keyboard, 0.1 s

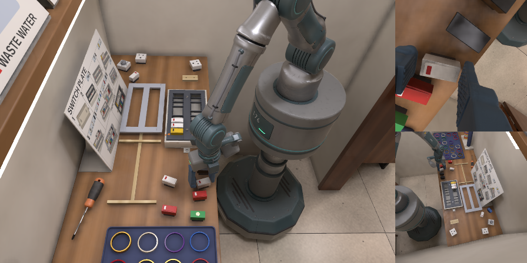R 72 842 515, 9 100 2, 94 -9 32, 52. Base. Camera 1731, 3 76 65, 100 -4 0

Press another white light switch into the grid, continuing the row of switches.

> f2 x40
